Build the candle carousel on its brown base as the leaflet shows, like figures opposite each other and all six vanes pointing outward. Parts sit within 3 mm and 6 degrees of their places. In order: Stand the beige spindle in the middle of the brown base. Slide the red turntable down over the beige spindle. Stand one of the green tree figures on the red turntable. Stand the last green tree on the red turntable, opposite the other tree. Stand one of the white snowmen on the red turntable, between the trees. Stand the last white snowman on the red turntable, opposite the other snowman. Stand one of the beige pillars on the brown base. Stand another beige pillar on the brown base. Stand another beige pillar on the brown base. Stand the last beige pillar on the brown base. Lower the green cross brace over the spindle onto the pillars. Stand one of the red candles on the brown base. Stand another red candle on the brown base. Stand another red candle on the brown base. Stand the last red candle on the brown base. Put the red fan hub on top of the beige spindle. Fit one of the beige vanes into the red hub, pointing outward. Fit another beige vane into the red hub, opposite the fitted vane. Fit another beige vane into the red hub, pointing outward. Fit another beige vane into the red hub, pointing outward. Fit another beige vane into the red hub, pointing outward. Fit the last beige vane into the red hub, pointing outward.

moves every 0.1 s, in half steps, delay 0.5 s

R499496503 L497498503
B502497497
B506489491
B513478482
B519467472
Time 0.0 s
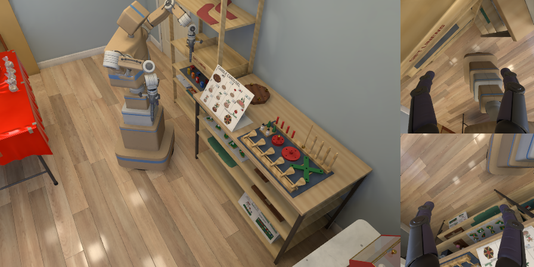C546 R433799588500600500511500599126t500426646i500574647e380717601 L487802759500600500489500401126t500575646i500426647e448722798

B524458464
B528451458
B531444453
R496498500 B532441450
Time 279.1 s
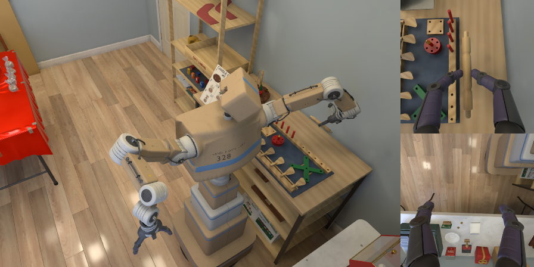C546 R458775371500600500586500552126t500426646i500574647e435695420 L689799566474587543585500553013t500515646i500485646e657705528

hold
hold
hold
B498499500
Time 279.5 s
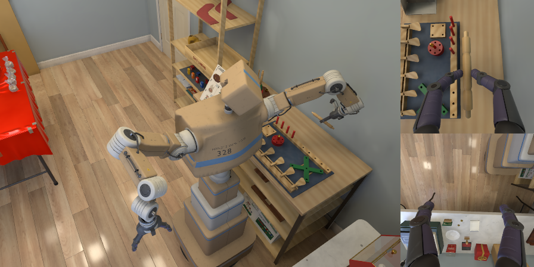C546 R458768371500600500586500552126t500426646i500574647e435687420 L689792566474587542585500553013t500515646i500485646e658697530

B491497500
R496498502 B480493500
B468489499
B456485499
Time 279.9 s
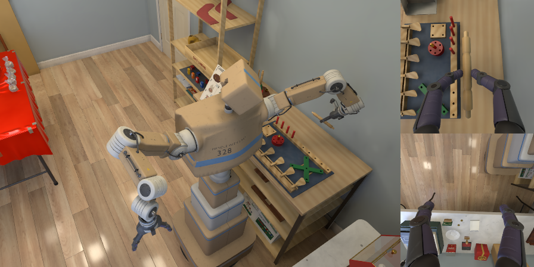C546 R458768371500600500586500552126t500426646i500574647e435687420 L689792566474587543585500553013t500515646i500485646e658697530

B447481499
B442479499
B437478499
B436478499
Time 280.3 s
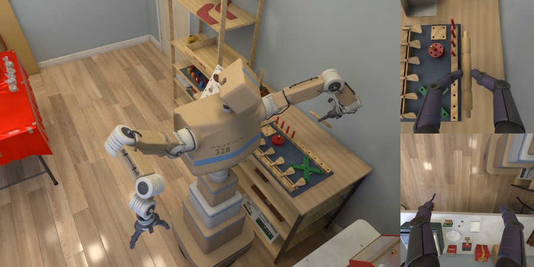C546 R454767374500600501586500552126t500426646i500574647e431687423 L686793569473586543585500553013t500515646i500485646e655697533

B439478499
B443479499
B449482500
B458486500
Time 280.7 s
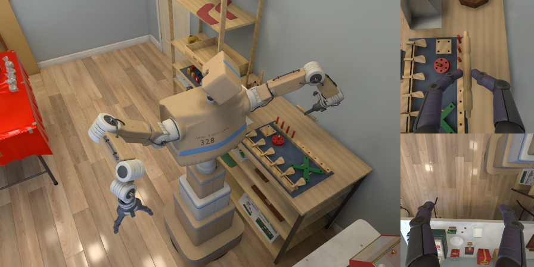C546 R435767390500600500586500551126t500426646i500574647e414687437 L667792584474587543585500553013t500515646i500485646e639697547

B470489500
B483494499
hold
hold
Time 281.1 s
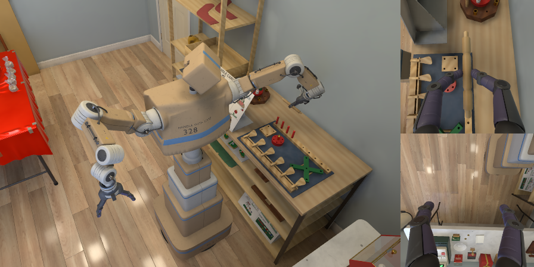C546 R415768406500600500586500551126t500426646i500574647e394687453 L647792600474587543585500552013t500515646i500485646e619698562

hold
hold
hold
hold
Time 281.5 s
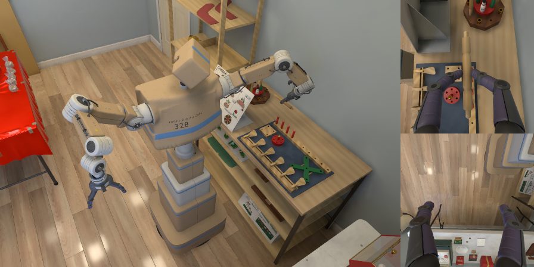C546 R405768414500600500586500551126t500426646i500574647e384686462 L638792607474587543585500552013t500515646i500485646e608698571

hold
hold
hold
hold
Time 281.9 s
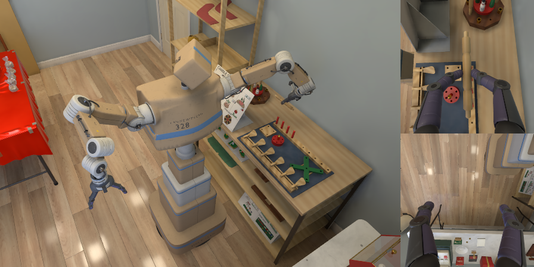C546 R406768413500600500586500551126t500426646i500574647e384686463 L639792607474586543585500552013t500515646i500485646e608697571

L500496510496494498500
L502494520492486494500
L505492534488472490500
L509492548482460484500
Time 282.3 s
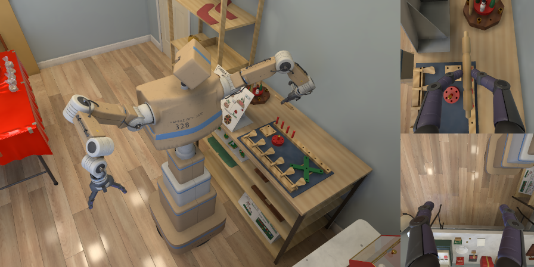C546 R406768413500600500586500551126t500426646i500574647e384687463 L639792607474587543585500552013t500515646i500485646e608697572

L513494562480450478500
L515498570477444474500i500513495
L516500574479440470500t500491497i500515494
L515504572483440468500t500489496i500517492
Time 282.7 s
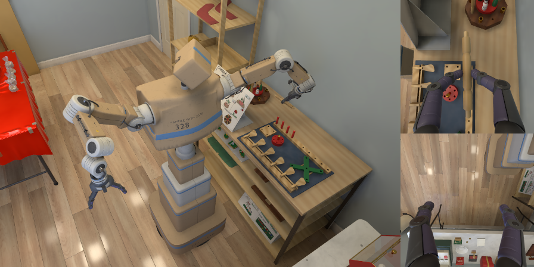C546 R406768413500600500586500551126t500426646i500574647e383687463 L640792609473589538582500558013t500515646i500485646e608697574

L517506570487440466500t500488495i500519491
L519510570489440464500t500486494i500521490
L519512570493440464500t500484493i500523489
L521514570497440464500
